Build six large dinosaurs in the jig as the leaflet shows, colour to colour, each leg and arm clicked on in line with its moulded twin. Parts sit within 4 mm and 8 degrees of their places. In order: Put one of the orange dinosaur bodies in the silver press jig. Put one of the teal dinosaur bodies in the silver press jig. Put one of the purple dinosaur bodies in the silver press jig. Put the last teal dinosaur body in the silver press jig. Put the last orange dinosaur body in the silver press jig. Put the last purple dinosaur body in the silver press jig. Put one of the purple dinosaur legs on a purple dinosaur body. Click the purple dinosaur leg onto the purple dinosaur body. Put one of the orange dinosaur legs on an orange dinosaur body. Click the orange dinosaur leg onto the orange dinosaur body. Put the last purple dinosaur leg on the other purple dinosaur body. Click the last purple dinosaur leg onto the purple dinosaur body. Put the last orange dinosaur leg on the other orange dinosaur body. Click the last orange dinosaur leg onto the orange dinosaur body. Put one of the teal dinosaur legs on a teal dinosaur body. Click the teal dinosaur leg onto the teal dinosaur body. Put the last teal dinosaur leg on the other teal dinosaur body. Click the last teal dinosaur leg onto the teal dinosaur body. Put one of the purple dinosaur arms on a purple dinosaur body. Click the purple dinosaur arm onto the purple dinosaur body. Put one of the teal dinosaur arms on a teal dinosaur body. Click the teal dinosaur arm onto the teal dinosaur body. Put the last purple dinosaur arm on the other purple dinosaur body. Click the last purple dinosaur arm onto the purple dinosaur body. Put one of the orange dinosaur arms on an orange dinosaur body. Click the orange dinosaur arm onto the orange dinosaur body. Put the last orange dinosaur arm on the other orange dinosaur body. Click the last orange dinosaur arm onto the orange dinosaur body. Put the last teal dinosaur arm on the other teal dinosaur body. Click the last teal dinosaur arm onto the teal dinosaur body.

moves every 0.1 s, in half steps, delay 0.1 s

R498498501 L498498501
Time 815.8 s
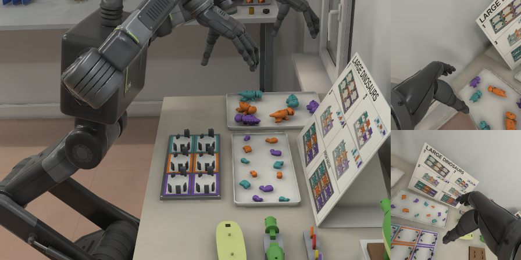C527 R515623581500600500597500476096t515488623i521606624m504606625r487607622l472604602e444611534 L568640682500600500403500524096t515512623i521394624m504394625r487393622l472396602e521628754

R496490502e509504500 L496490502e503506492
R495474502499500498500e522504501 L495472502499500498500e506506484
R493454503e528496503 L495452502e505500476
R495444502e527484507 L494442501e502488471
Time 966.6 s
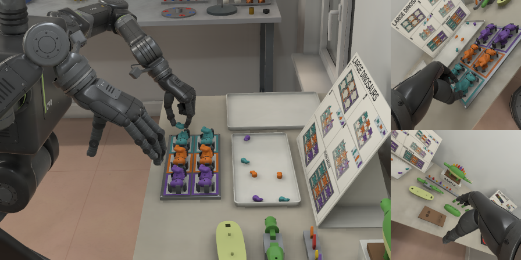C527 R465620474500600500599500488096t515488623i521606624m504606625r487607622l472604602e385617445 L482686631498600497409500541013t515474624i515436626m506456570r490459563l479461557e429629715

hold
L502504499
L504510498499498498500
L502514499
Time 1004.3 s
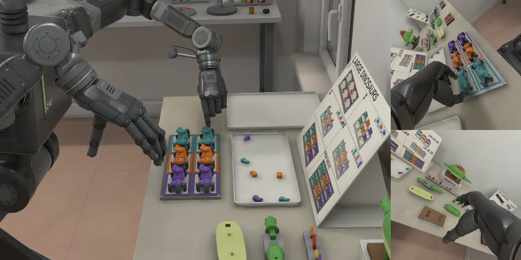C527 R465620474500600500599500488096t515488623i521606624m504606625r487607622l472604602e385616445 L503684634501600501477499597028t515483624i515423626m506456574r490460566l479461560e446613707

L528500498499426498500e484494509
L528498498499428498500e491508504
L528500498500428500500e497522503
L529498500500428500500e507528497
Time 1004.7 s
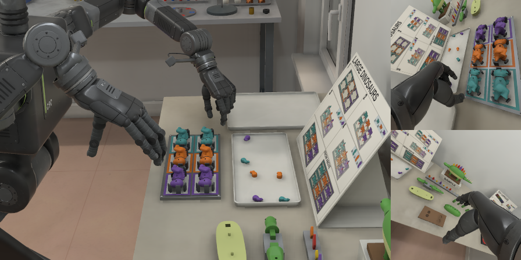C527 R465620474500600500599500488096t515488623i521606624m504606625r487607622l472604602e385616445 L509684634500600501433499574028t515483624i515423626m506456574r490460566l479461560e444615708

L531500501500422500500e519534489
L538498501499412498500e529540482
L541498499499402498500e549534467
L543498498499394498500e567520450
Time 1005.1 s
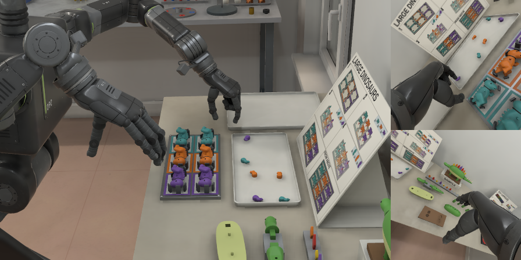C527 R465620474500600500599500488096t515488623i521606624m504606625r487607622l472604602e385616445 L516684634500600501403500523028t515483624i515423626m506456574r490460566l479461560e450621705

L546504499500388500500e583514432
L550512499500384500500e590518413
L548526500500394500500e580522411
L538542501502424499500e557526428
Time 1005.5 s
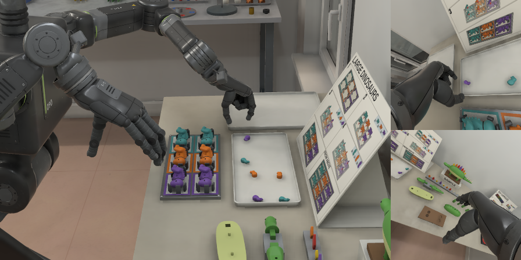C527 R465620473500600500599500488096t515488623i521606624m504606625r487607622l472604602e385616445 L526687634500600499414499448028t515483624i515423626m506456574r490460566l479461560e466625690

L524548500502456499500e536526449
L510536502
L502514504
L497504503500500500500
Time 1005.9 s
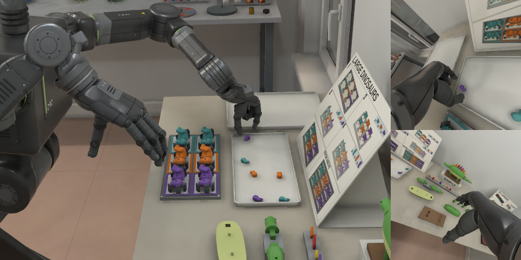C527 R466621473500600500599500488096t515488623i521606624m504606625r487607622l472604602e385617445 L529694633500600500426500433028t515483624i515423626m506456574r490460566l479461560e471629683

hold
L500498500
hold
hold
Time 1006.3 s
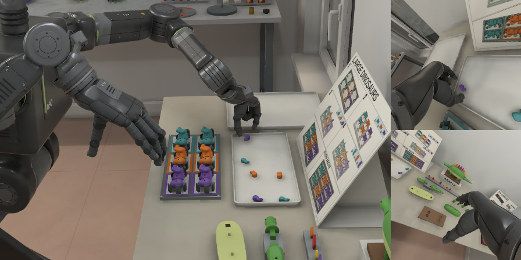C527 R465621473500600500599500488096t515488623i521606624m504606625r487607622l472604602e385617445 L529694633500600500426500433028t515483624i515423626m506456574r490460566l479461560e471629683

L503498512503500497500
L511500524509500491500
L516502535512498488500
L517506538513498485500
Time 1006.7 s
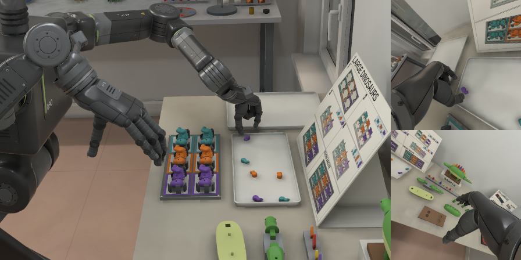C527 R465621473500600500599500488096t515488623i521606624m504606625r487607622l472604602e385617445 L531694637505600505426507433028t515483624i515423626m506456574r490460566l479461560e470629684

L514510531510500489500
L507512515
L503510501501500497500
L499504494
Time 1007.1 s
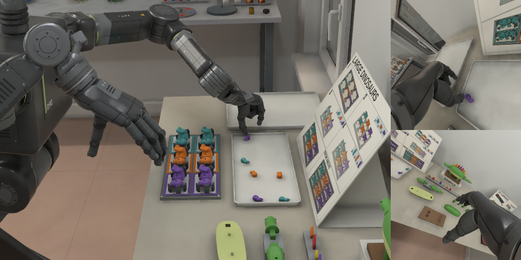C527 R465621473500600500599500488096t515488623i521606624m504606625r487607622l472604602e385617445 L534696641510599509427514433028t515483624i515423626m506456574r490460566l479461560e470630685

L500500489
L502498486
L503500488
L502498490
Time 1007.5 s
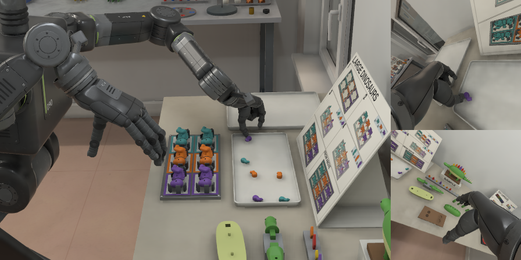C527 R465621473500600500599500488096t515488623i521606624m504606625r487607622l472604602e385617445 L534697639510599509427514433028t515483624i515423626m506456574r490460566l479461560e471631683

L500494496
L501490497
L496488491497500503500
L487486477492500510500e506488493
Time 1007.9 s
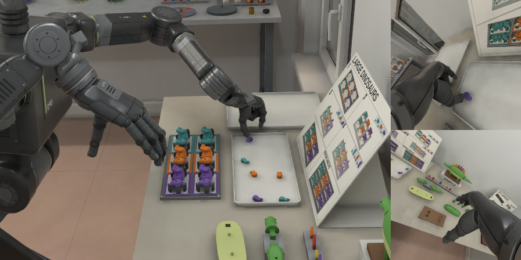C527 R465621473500600500599500488096t515488623i521606624m504606625r487607622l472604602e385617445 L534695637510599509427513433028t515483624i515423626m506456574r490460566l479461560e471631682

L481486467487500515500e506490493
L479488463487500515500e506492493
L483494472490500511500
L492498488
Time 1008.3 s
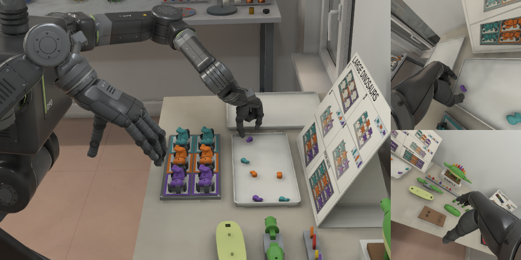C527 R465621473500600500599500488096t515488623i521606624m504606625r487607622l472604602e385617445 L530693630501600501426501432028t515483624i515423626m506456574r490460566l479461560e473629680

L497502499
hold
hold
L502508505500508500500t500499500i500502500
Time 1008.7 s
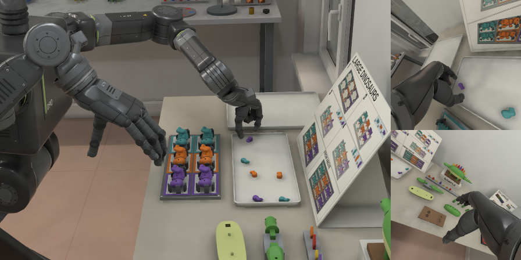C527 R465621473500600500599500488096t515488623i521606624m504606625r487607622l472604602e385617445 L530694630500600500426500432028t515483624i515423626m506456574r490460566l479461560e473629680

L505518511500512500500t500495500i500505500
L503524512500510500500i500505500
L501522506t500496500i500505500
L501518502t500497500i500506500
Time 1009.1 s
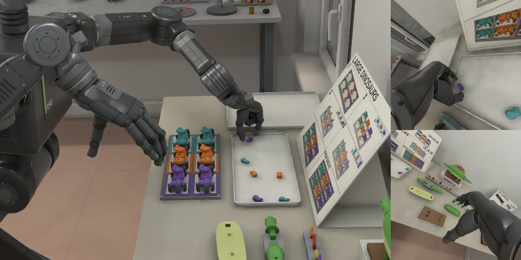C527 R465621473500600500599500488096t515488623i521606624m504606625r487607622l472604602e385617445 L531698631500600500422500437021t515478624i515429626m506456574r490460566l479461560e472631681

L501510502t500497500i500506500
Lt500497500i500506500
L498502501500502500500t500497500i500506500
Lt500496500i500507499
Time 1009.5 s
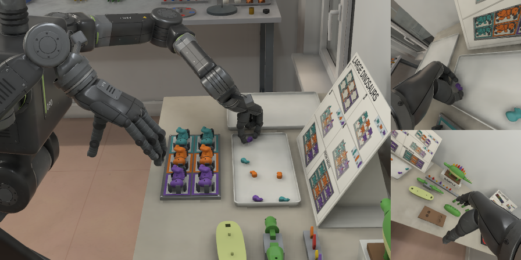C527 R465621473500600500599500488096t515488623i521606624m504606625r487607622l472604602e385617445 L531699631500600500422500437015t515475624i515435626m506456574r490460566l479461560e472632681

Li501507499
Lt500496500i501506500
Lt499500500i500501500
Lt500498499i500502499m500500499r500500499l500500499
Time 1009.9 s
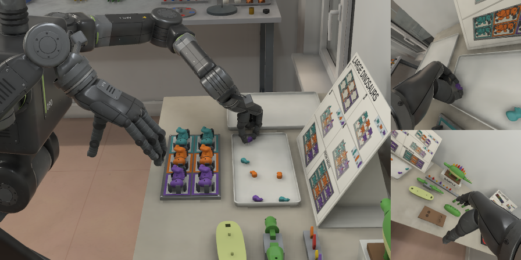C527 R465621473500600500599500488096t515488623i521606624m504606625r487607622l472604602e385617445 L531699631500600501422501437010t515473624i516439626m506456574r490460566l479461560e472632681

Lt500495499i500504498m500500498r500500498l500500498
L498500501m500500497r500500497
Lt500496500r500499498l500500498
L498498501
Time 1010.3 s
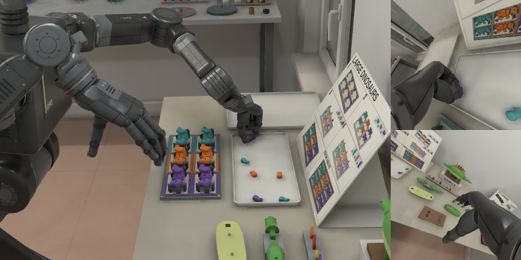C527 R465621473500600500599500488096t515488623i521606624m504606625r487607622l472604602e385617445 L531699631500600500422500437009t515472624i515439625m506456572r490460564l479461558e472632681

L498496501r500499499
L498488501
L499478503
L499472503
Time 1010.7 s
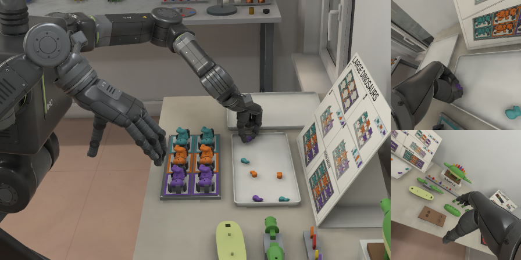C527 R466621473500600500599500488096t515488623i521606624m504606625r487607622l472604602e385617445 L531697631500600500422500438010t515472625i515439625m506456571r490459563l479461557e471631682

L499472503
L498482501
hold
hold
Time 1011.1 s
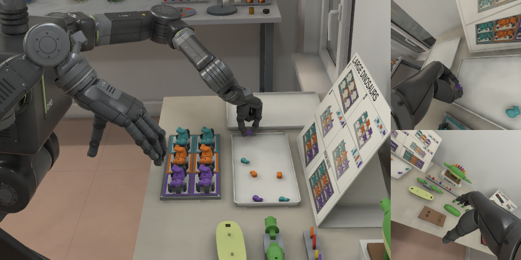C527 R466621473500600500599500488096t515488623i521606624m504606625r487607622l472604602e385617445 L531694631500600500422500437010t515472625i515439625m506456571r490459563l479461557e471630682

L501498502
hold
L495490494500502500500
L486476480500506500500e505484496
L477462458500514500500e507478492
L462454436498522501500e511478486
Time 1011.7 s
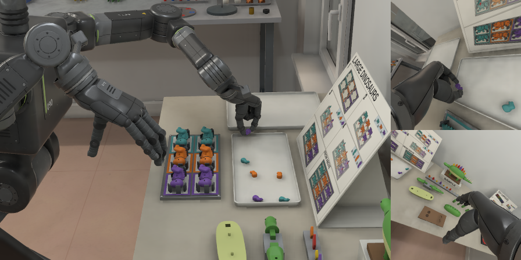C527 R466621473500600500599500488096t515488623i521606624m504606625r487607622l472604602e385617445 L529691628500600500420500440010t515472625i515439625m506456571r490459563l479461557e472628682

L451464417498532501500e514486478
L445480407498540501500e517494470
L442494401498544501500e519500465
L441498399498544501500e521504460
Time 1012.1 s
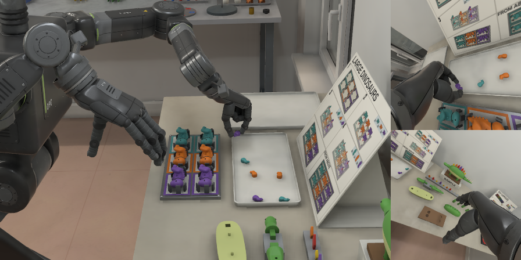C527 R465621473500600500599500488096t515488623i521606624m504606625r487607622l472604602e385617445 L518685608500600499407499464010t515472625i515439625m506456571r490459563l479461557e476625676

L442498401498544501500e521504455
L440500397496546502500e522504451
L441500399497546503500e521504444
L442498401499544503500e521502440
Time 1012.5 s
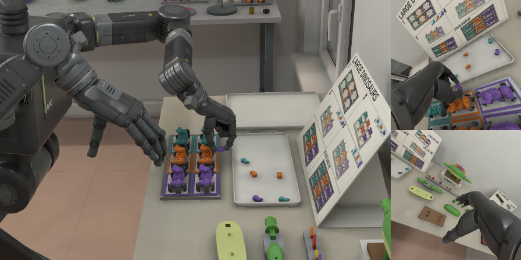C527 R465621473500600500599500488096t515488623i521606624m504606625r487607622l472604602e385617445 L506685587498600499400498495010t515472625i515439625m506456571r490459563l479461557e480626666

L447500412498540501500e517502444
L458504431498532501500
L475504459498520501500
L487506482
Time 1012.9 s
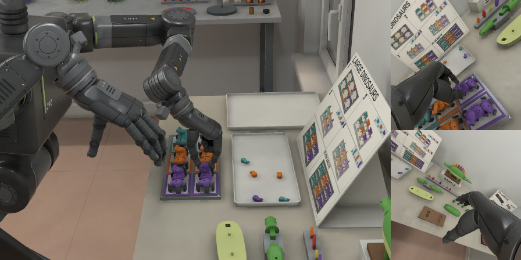C527 R465621473500600500599500488096t515488623i521606624m504606625r487607622l472604602e385616445 L498686572497600499402497517010t515472625i515439625m506456571r490459563l479461557e483627656

hold
hold
hold
hold
L501504502
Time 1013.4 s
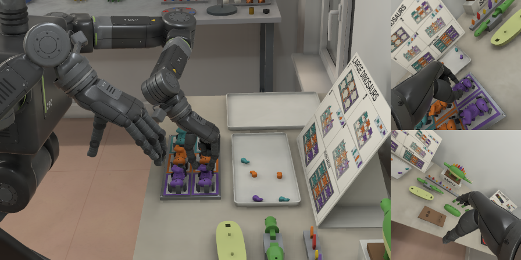C527 R465621473500600500599500488096t515488623i521606624m504606625r487607622l472604602e385616445 L497686572497600499402498518010t515472625i515439625m506456571r490459563l479461557e483627656

L501510502
L501514502
L498512501
L498510501
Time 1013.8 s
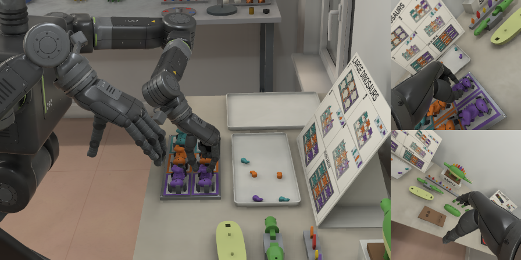C527 R465621473500600500599500488096t515488623i521606624m504606625r487607622l472604602e385616445 L497689572497600499402497518010t515472625i515439625m506456571r490459563l479461557e483629656

L499508503
hold
L499502503
L499500503500502500500
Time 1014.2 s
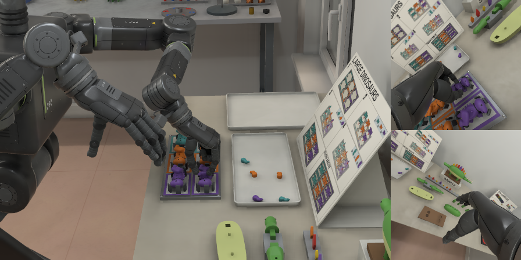C527 R465621473500600500599500488096t515488623i521606624m504606625r487607622l472604602e385616445 L497690572497600499402498518010t515472625i516439625m506456571r490459563l479461557e483630656

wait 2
Lt500498500i500502500
Lt500499500i500501500
L500498500t500501500i500499500
Lt500502500i500498500
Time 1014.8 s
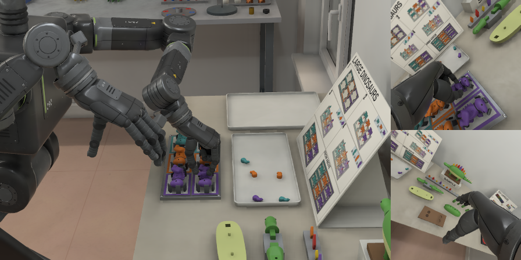C527 R465621473500600500599500488096t515488623i521606624m504606625r487607622l472604602e385616445 L497690572497600499402498519010t515472625i515439625m506456571r490459563l479461557e482630656

Lt500503500i500497500
Lt500503500i500497500
L499498503t500501500i499496500m500500501r500500501l500500501
Li499496500m500500502r500500502l500500502
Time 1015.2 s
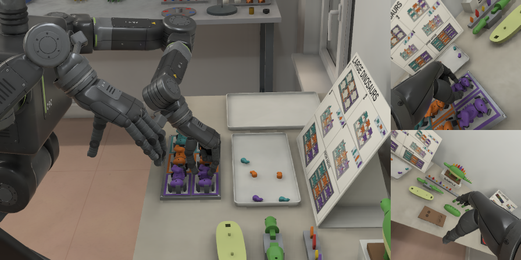C527 R465621473500600500599500488096t515488623i521606624m504606625r487607622l472604602e385616445 L497690572497600499402497519015t515476625i516436625m506456571r490459563l479461557e483630656

Lt500499500
Lm500500502r500500502l500500502
L499496503i500499500
L499492503r500501501
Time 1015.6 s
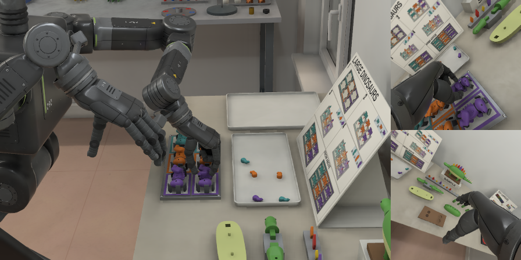C527 R465621473500600500599500488096t515488623i521606624m504606625r487607622l472604602e385616445 L497690572497600499402497519016t515475625i515433625m507456574r490459565l478461559e482630656

L495486502
L487482506
L482482508
L478488510
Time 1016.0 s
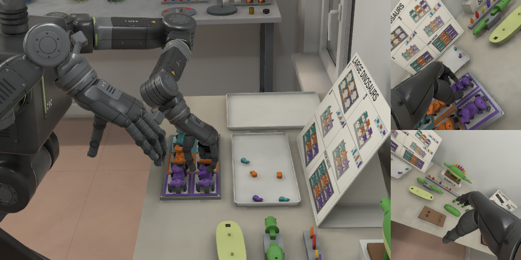C527 R465621473500600500599500488096t515488623i521606624m504606625r487607622l472604602e385616445 L495687572497600499402497519016t515475625i515432625m507456574r490460566l478461560e482629657

L481500506
L489510505e501500497
L497516503
L497522503
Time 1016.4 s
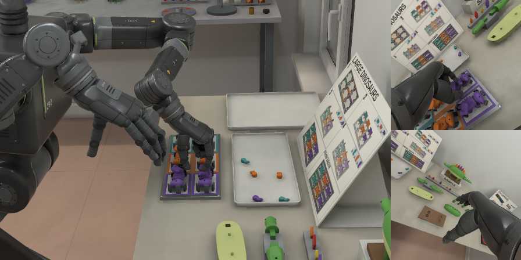C527 R465621473500600500599500488096t515488623i521606624m504606625r487607622l472604602e385616445 L493688573498600498402498519016t515475625i515433625m507456574r490460566l478461560e482628657

L497526503
hold
L495514504i500497501
L495498504
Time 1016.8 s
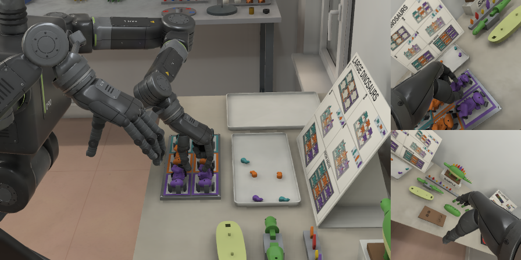C527 R465620473500600500599500488096t515488623i521606624m504606625r487607622l472604602e385616445 L493688573500600497402500519015t515475625i515434624m507456574r490460566l478461560e482629657

L497490503
L499490503i500498501
Li500500501
Li500501500
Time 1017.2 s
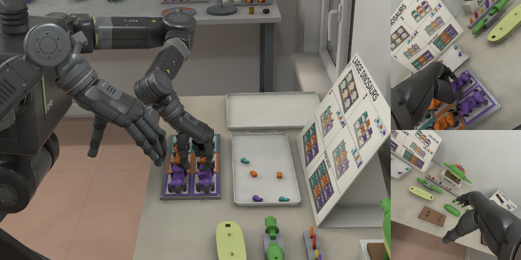C527 R466621473500600500599500488096t515488623i521606624m504606625r487607622l472604602e385617445 L493687573497600499402498519017t515475625i515431626m507456574r490460566l478461560e483628657

hold
L503496501i500500499
L516488497500504500500t500506500i500494500
L533482490500510500500t500508500i500492500
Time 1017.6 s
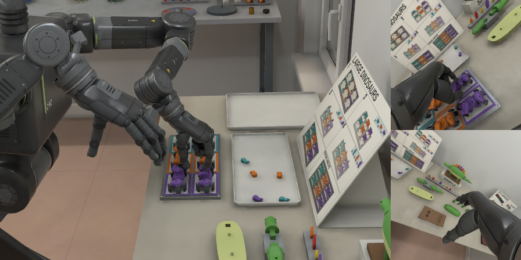C527 R465621473500600500599500488096t515488623i521606624m504606625r487607622l472604602e385617445 L494686573497600499402498520018t515476625i515430625m507456574r490460566l478461560e483628657

L564484477499518498500e503482497
L591494468501526497500e504484489
L606498463501530497500e504490480
L609498460501532497500e506496473
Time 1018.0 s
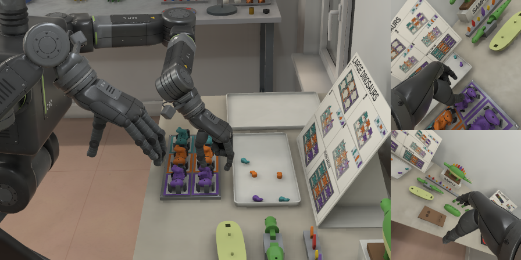C527 R465620473500600500599500488096t515488623i521606624m504606625r487607622l472604602e385616445 L510684567498600500406498535028t515483625i515424626m506456574r490460566l478461560e483625655

L612500461498532496500e508500464
L609504460498532496500
L604520464498526496500
L596536465498520496500
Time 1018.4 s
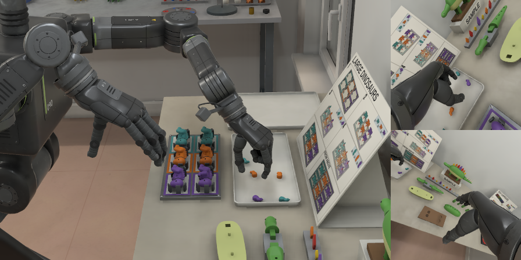C527 R466621473500600500599500488096t515488623i521606624m504606625r487607622l472604602e385617445 L532686559499600501416499554028t515483625i515424626m506456574r490460566l478461560e485626646

L579544471499512498500
L556536479499508498500
L530522489
L510512498
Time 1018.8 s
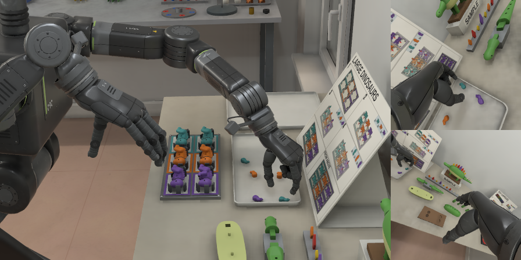C527 R466621473500600500599500488096t515488623i521606624m504606625r487607622l472604602e385617445 L545694554499600501420499559028t515483625i515424626m506456574r490460566l478461560e484632635

hold
hold
hold
hold
L505498491495500494500
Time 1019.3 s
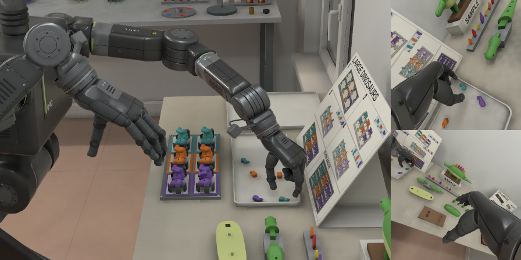C527 R466621473500600500599500488096t515488623i521606624m504606625r487607622l472604602e385617445 L545694554500600500420500559028t515483625i515424626m506456574r490460566l478461560e484632634

L514500478491500489500
L520502471488498483500e497508479
L520504471488498483500e496508477
L511508482491498489500
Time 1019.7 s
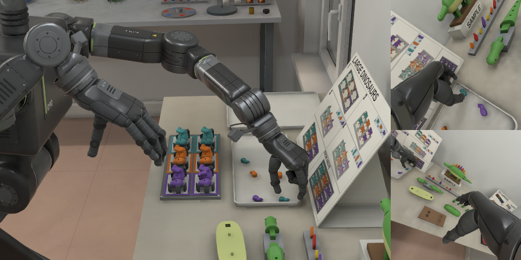C527 R466621473500600500599500488096t515488623i521606624m504606625r487607622l472604602e385617445 L548695550506600495419508559028t515483625i515424626m506456574r490460566l478461560e484634632

L504512494
L501506506
L499504512
L499504518
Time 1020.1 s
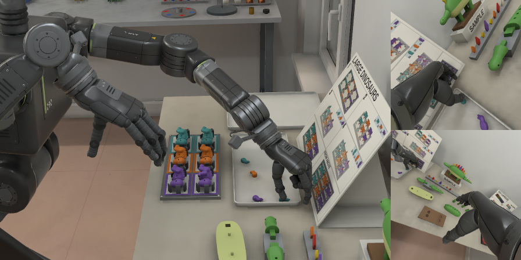C527 R465621473500600500599500488096t515488623i521606624m504606625r487607622l472604602e385616445 L550696547511599491419514558028t515482625i515424626m506456574r490460566l478461560e483635631

L499504518t499502499
L500504520
L500502515
L499498512t498504500
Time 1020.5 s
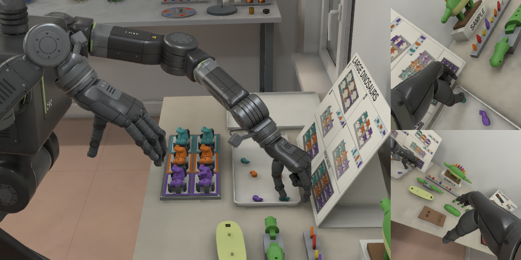C527 R465621473500600500599500488096t515488623i521606624m504606625r487607622l472604602e385616445 L550696550511599491419514558026t516481624i515424626m506456574r490460566l478461560e484635634

L497492508
L490488516504500505500
L482486523509500511500t500501501
L476486529512500517500t501499501
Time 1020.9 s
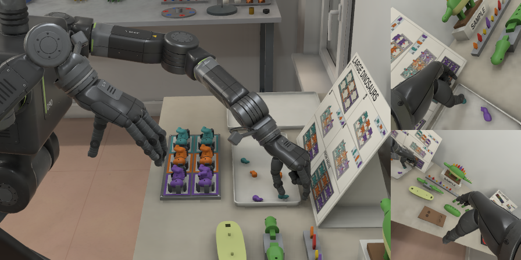C527 R466621473500600500599500488096t515488623i521606624m504606625r487607622l472604602e385616445 L549695552509599493419511558030t514484624i515424626m506456574r490460566l478461560e484634636

L476486529512500517500
L483494521
L493500510
hold
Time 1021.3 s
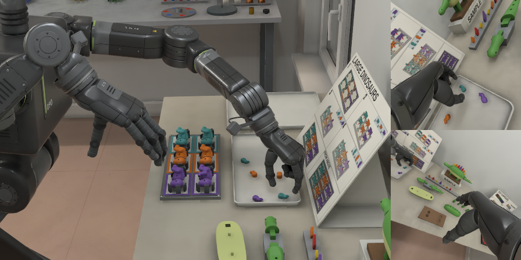C527 R466621473500600500599500488096t515488623i521606624m504606625r487607622l472604602e385616445 L545694557500600500419501558029t515483625i515424626m506456574r490460566l478461560e484632638

L498500501
hold
hold
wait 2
L499496503
